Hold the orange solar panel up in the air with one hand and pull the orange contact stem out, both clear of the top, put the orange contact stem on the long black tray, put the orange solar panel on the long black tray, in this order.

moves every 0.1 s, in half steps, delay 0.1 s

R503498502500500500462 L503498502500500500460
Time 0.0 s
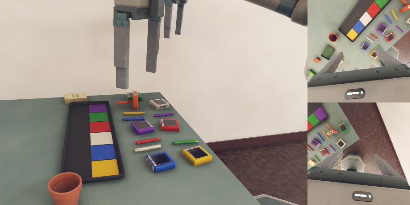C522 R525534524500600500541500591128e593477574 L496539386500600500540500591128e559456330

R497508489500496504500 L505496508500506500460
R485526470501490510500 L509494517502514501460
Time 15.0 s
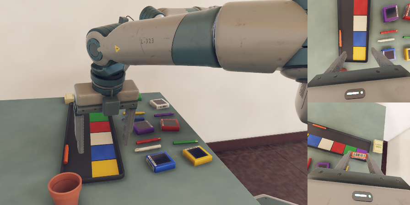C522 R465569467445582485464493593059e571514529 L476584386490597522592500540100e554503326

L481500508498470496500
L473500510497460493500
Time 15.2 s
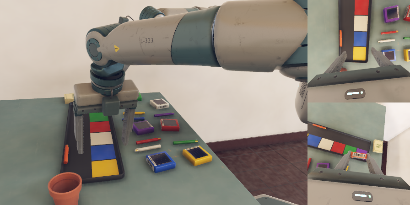C522 R465569467445582485464493593059e571514529 L475584386490597521590500544100e554503326

L472498511497456493500
L472498511497456493500
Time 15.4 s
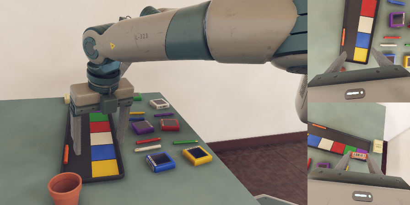C522 R465570468445582485464493593059e571514529 L473584387489598519583498555100e552501329

L473498510497456493500
L473498510495456492500
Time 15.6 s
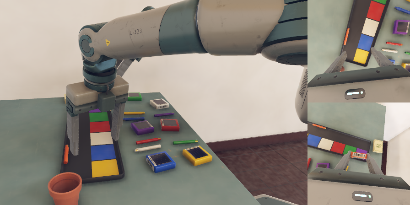C522 R465570468445582485464493593059e571514529 L470584388489598517575497566100e549499332

L473498510495456492500
L473498510497458493500
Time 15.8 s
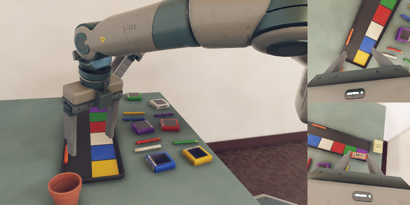C522 R465570467445582485464493593059e571514529 L467584389490598514566496575100e547497336

L473498510497458493500
L473496510497458493500
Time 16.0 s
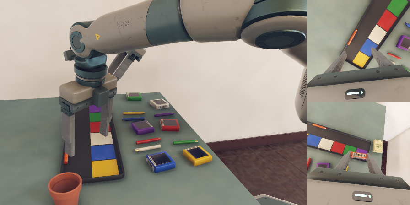C522 R465570468445582485464493593059e571514529 L465584389490599512555496583100e545495341

L475498511496456495500
L474498512496456495500
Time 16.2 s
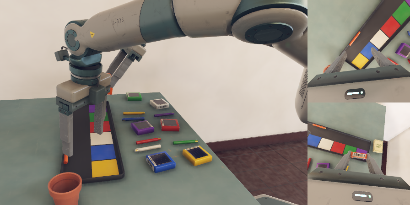C522 R465570467445582485464493593059e571514529 L462584390491599510544495590100e542494345

L474498512495456492500
L473500510495456492500
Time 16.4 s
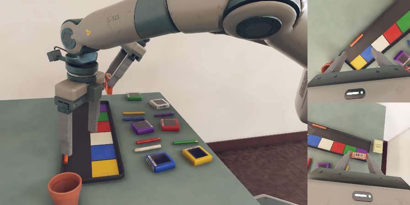C522 R465570468445582485464493593059e571514529 L460584391492599507531496595100e540493349

L473502510497458493500
L475504511497458493500
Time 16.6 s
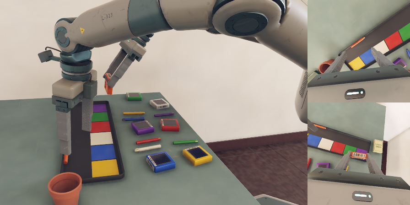C522 R465570468445582485464493593059e571514529 L457585392494600505518496598100e537493354

L477506512497458493500
L478508510496456495500
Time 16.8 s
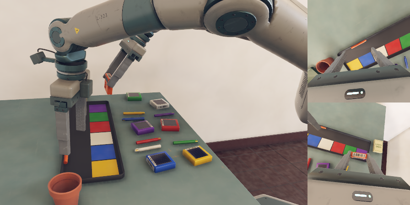C522 R465570467445582485464493593059e571514529 L455585393495600503505497600100e535493358

L481514508496458495500
L487522506496462495500
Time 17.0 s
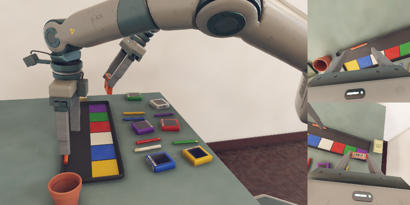C522 R465570467445582485464493593059e571514529 L453586394497600501492498600100e533494363

L493528503498470496500
L499526502499482497500
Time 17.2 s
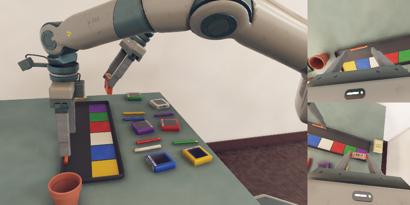C522 R465570468445582485464493593059e571514529 L451589394499600500481500598100e531496367

L502518501
hold
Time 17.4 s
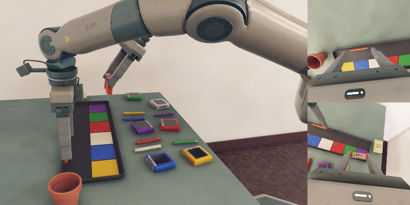C522 R465570468445582485464493593059e571514529 L451591394500600500475500597100e529498368

hold
hold
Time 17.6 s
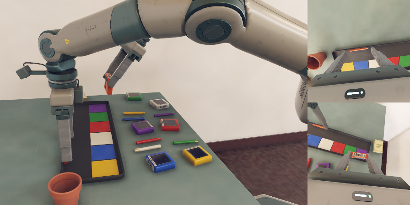C522 R465570467445582485464493593059e571514529 L451592394500600500475500597100e529498368

L506508501
L506516501
L506524501498500499500
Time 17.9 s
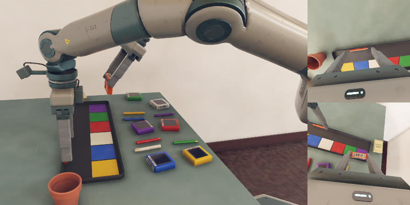C522 R465570468445582485464493593059e571514529 L451592394500600500475500597100e529498368

L504522500
L504518500
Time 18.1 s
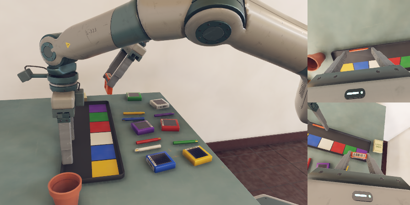C522 R465570468445582485464493593059e571514529 L451595394500600500475500597100e529499368

L504510500
hold
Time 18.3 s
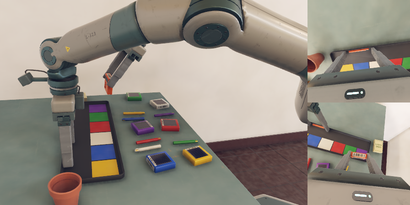C522 R465570468445582485464493593059e571514529 L451597394500600499475501597100e528500369

hold
hold
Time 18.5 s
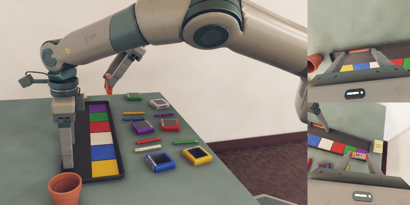C522 R465570467445582485464493593059e571514529 L451597394500600499475501597100e528501369

L502498501500500500475
hold
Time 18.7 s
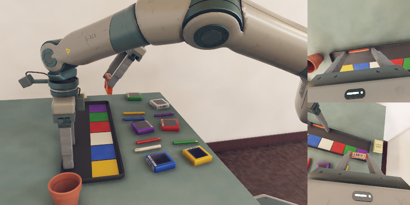C522 R465570467445582485464493593059e571514529 L451597394500600499475501597100e528501369

hold
hold
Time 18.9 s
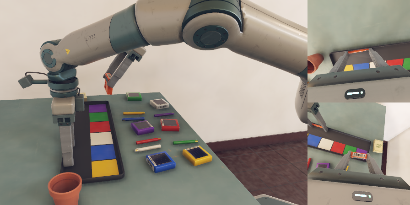C522 R465570467445582485464493593059e571514529 L451598394500600500475501597079e528501369

L506488501
L508474502
L519460504
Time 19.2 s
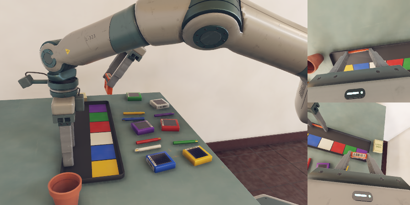C522 R465570467445582485464493593059e571514529 L451597394500600499475501597079e528501369

L536456510
L550470514
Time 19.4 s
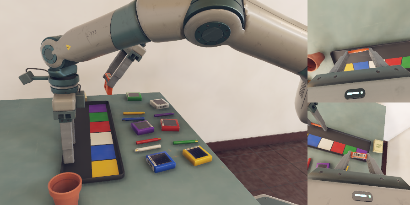C522 R465570467445582485464493593059e571514529 L452594395500600500475500597079e529499368

L552496515
L542520511
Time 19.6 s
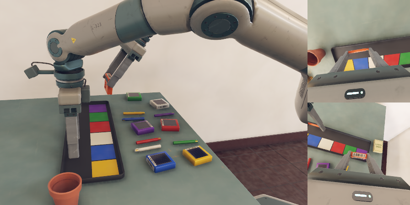C522 R465570467445582485464493593059e571514529 L456591396500600499475501597079e531495366

L525532506
L512530503
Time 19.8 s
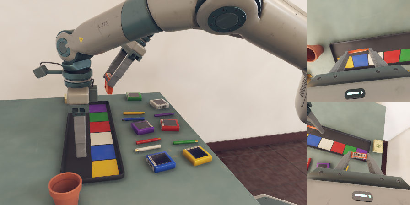C522 R465569468445582485464493593059e571514529 L460593397500600499475501597079e533493364

L506522501
hold
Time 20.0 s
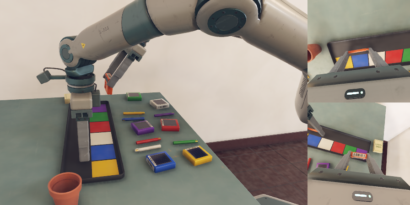C522 R465570468445582485464493593059e571514529 L461596397500600499475501597079e532494364

hold
L502498501
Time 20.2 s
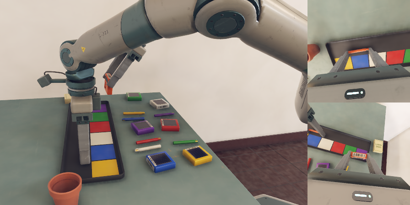C522 R465570467445582485464493593059e571514529 L461597397500600499475501597079e532495364

hold
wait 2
L503498499499498502531
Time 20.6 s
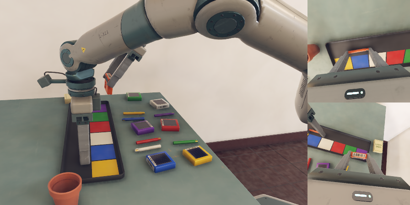C522 R465570467445582485464493593059e571514529 L461598397500600500475501597079e532495364

hold
hold
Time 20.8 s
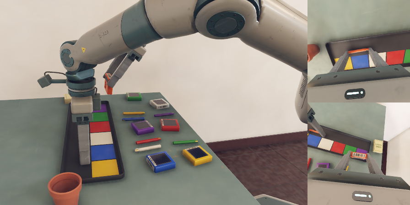C522 R465570468445582485464493593059e571514529 L461598397500600499475501597094e532495364

L503498502500500500500
hold
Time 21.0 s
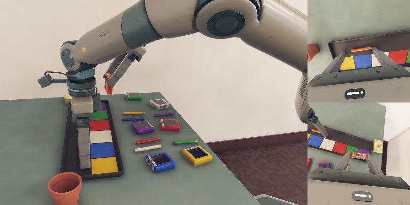C522 R465570468445582485464493593059e571514529 L461598397500600499474501597110e532495364

hold
R493504503498502499500 L503484502
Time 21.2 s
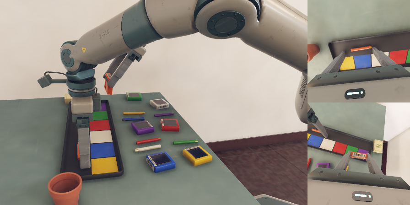C522 R465570467445582485464493593059e571514529 L461598397500600500474500597110e532495364

R479516508498508496500 L503462502
R466534514496512491500 L504432498
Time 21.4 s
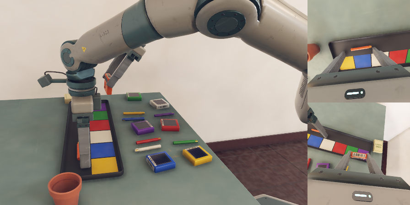C522 R464570468445582485464493593059e570515528 L461597397500600499474501597110e532495363

R458548515496516488500 L504408493e518464501
R467558513495516490500 L508396486e523458497
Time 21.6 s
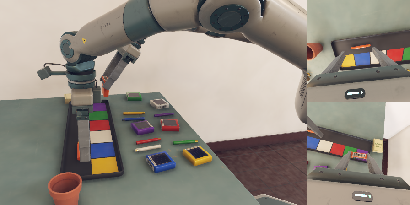C522 R460574469448584486468496595059e569517525 L461591397500600499475500597110e533493363

R480562509495514492500 L512396479
R491556507496510495500 L514408476
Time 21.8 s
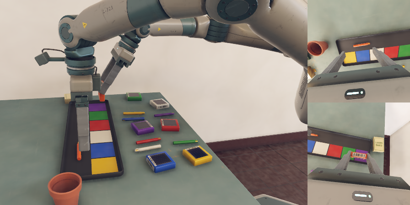C522 R457579470450586487472499596059e568522518 L462582395499600500475500597110e536488362

R500548504499506497500 L515422474
R502536501 L513442478
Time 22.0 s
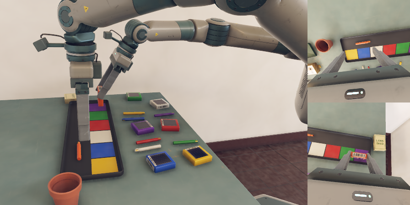C522 R456584471451586487475500597059e567525515 L463574393499600500475500597110e539485360

R504522500 L509462485
R503510502 L505478491
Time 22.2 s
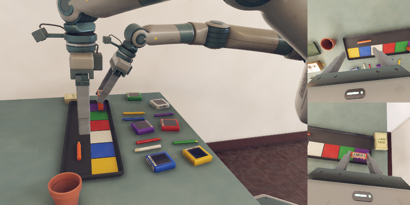C522 R456588470451587488476500597059e567527514 L464569391500600500475500597110e541483359

hold
hold
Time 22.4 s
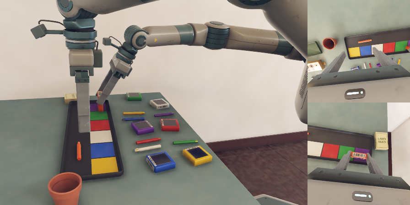C522 R456589470451587488476500597059e567528513 L464568390500600500474500597110e541482358

hold
hold
hold
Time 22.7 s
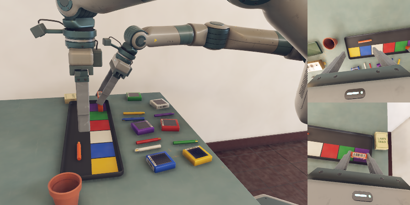C522 R456589471451587488476500597059e567528513 L464568390500600499475501597110e541482358

hold
R506496501
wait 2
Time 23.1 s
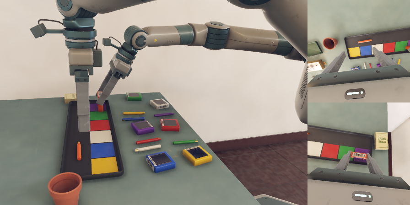C522 R456589470451587488476500597059e567528514 L464568390500600499475501597110e541482358

hold
R504498500500500500531
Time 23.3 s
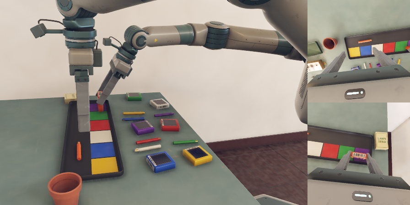C522 R456589471451587488476500597059e567528514 L464568390500600499475501597110e541482358

hold
hold
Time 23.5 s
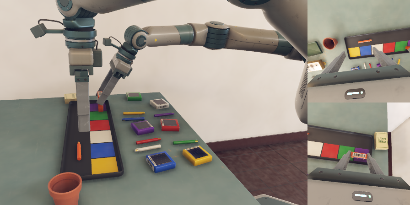C522 R456589471451587488476500597077e567528514 L464568390500600499475501597110e541482358

hold
R508494502
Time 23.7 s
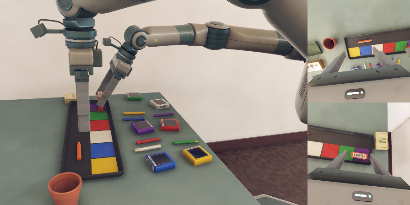C522 R456589470452587488476500597090e567528514 L464568390500600499475501597110e541482358

R519474504
R532450510
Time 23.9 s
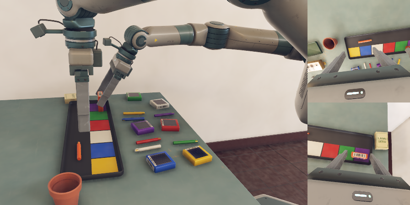C522 R456589471452587488476500597090e567528514 L464568390500600499475501597110e541482358

R550424514
R565410520
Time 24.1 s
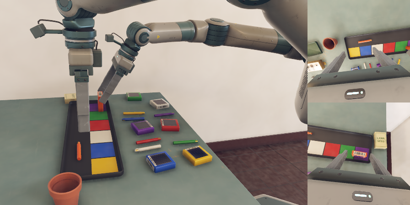C522 R459584471451587488476499597090e568525518 L464568390500600499475501597110e541482358

R573408523
R574416524498500499500
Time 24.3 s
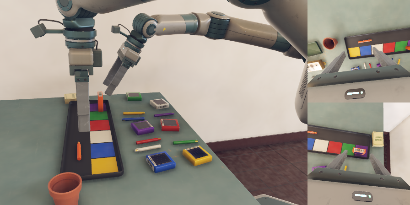C522 R465576473451586488476499597090e569520525 L464568390500600499475501597110e541482358

R568430522
R559444519
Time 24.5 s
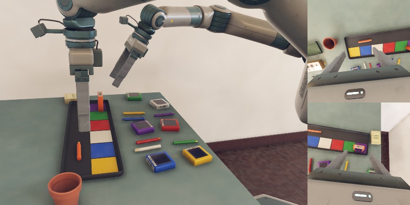C522 R471569475451586488476500597090e572513532 L464568390500600499475501597110e541482358

R543460514
R528474508
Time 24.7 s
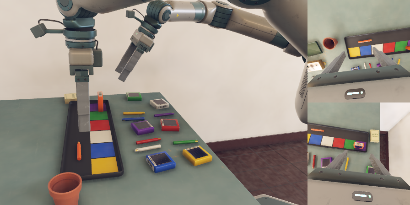C522 R475565476451586488476500597090e574509538 L464568390500600499475501597110e541482358

hold
hold
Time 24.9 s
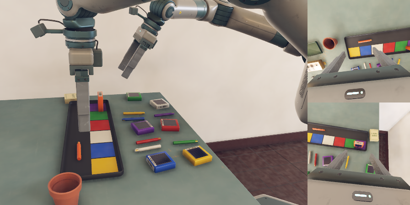C522 R477563477451586488476500597090e575507540 L464568390500600499475501597110e541482358

hold
hold
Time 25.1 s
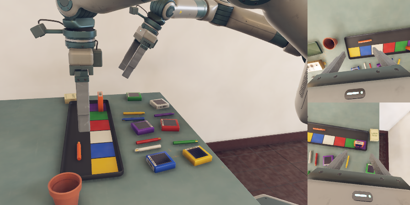C522 R478563477451587488476500597090e575507540 L464568390500600499475501597110e541482358

hold
L504496500
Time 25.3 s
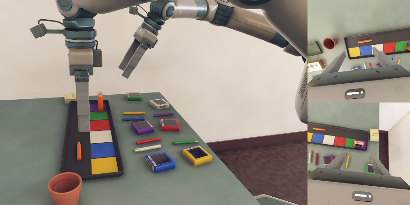C522 R478563477451587488476500597090e575507540 L464568390500600499475501597110e541482358

R502498501
hold
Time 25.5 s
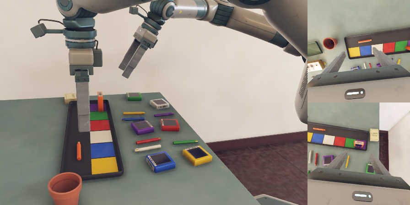C522 R478563477451587488476500597090e575507540 L464568390500600499475501597110e541482358

hold
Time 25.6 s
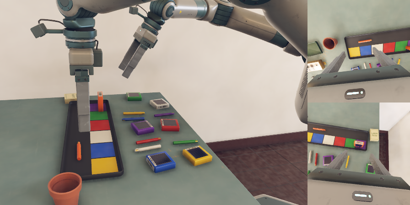C522 R477563477451587488476500597090e575507540 L464568390500600499475501597110e541482358

hold
hold
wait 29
done
